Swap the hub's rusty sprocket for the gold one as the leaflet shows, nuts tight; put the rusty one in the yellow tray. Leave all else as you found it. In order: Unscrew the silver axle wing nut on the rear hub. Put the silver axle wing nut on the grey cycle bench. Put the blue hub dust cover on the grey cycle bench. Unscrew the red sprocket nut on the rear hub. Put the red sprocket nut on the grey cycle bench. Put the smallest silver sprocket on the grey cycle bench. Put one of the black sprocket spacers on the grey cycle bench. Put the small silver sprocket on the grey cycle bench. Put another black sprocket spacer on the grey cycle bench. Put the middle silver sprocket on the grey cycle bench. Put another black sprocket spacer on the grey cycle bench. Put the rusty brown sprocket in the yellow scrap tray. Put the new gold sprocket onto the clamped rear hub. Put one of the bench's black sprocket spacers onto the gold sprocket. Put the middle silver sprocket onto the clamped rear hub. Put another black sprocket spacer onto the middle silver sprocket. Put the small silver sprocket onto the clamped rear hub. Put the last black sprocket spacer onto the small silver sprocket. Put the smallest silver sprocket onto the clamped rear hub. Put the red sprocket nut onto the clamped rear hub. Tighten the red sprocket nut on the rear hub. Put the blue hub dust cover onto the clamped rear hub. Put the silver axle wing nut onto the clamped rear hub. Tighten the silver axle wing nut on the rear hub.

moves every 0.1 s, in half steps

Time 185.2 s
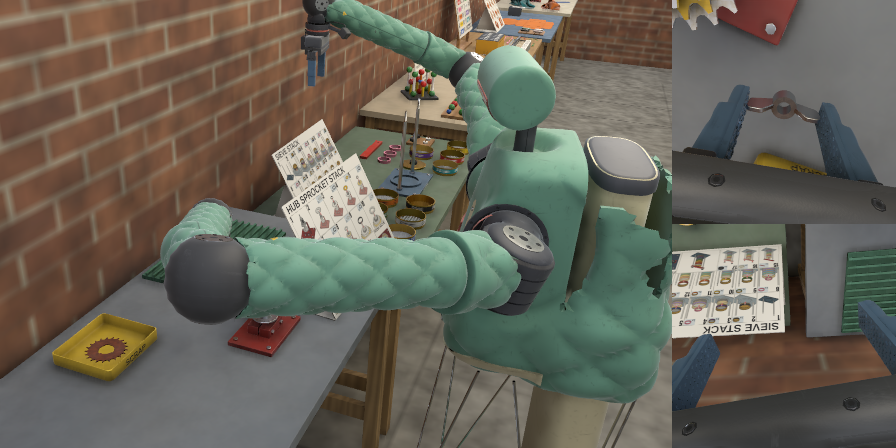C526 R493625733500600500480500402110e608618754 L445708556499600500484500401054e469616437

L557416532500474498500e498456524
L561418534502474498500e498456530
L563422535502472500500e498454532
L567424537500472500500
L565438537500476500500
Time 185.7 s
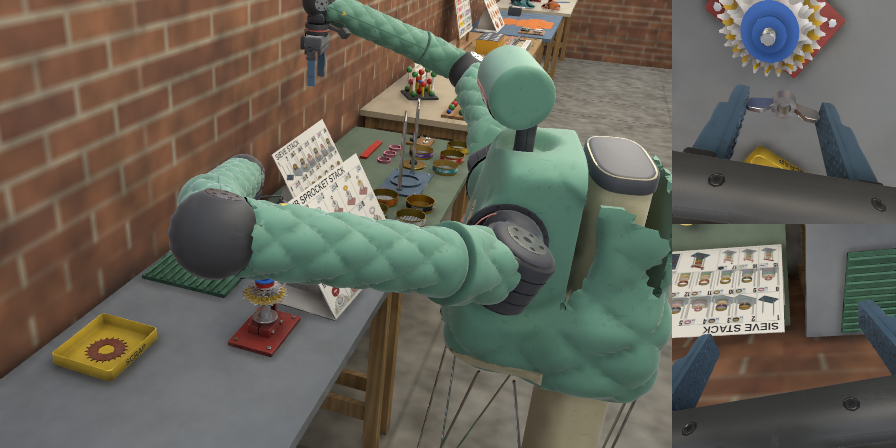C526 R493625733500600500480500402110e608618754 L462686567499600500511500401054e470603443

L559458534500480498500
L544486525500484498500
L531508516500488500500
L517520507502492500500
L508520499e491508515
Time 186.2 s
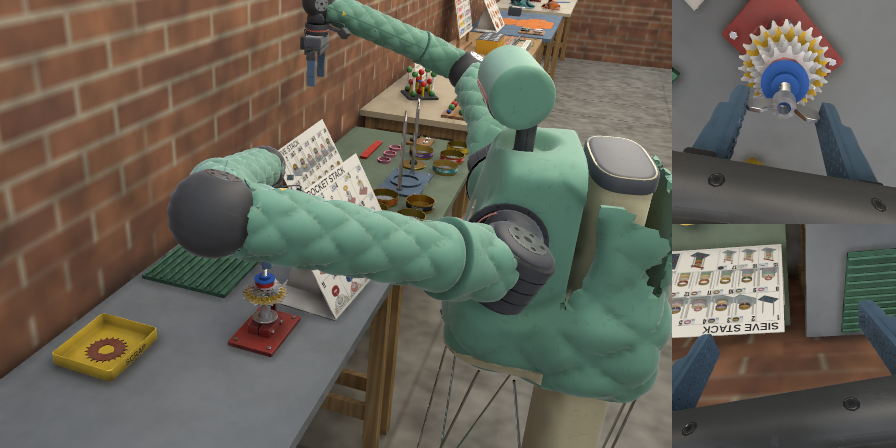C526 R493625733500600500480500402110e608618754 L471686572500600500523500403054e468599450

L502512496e495504510
L502504498e495502510
Le493508511
hold
hold
hold
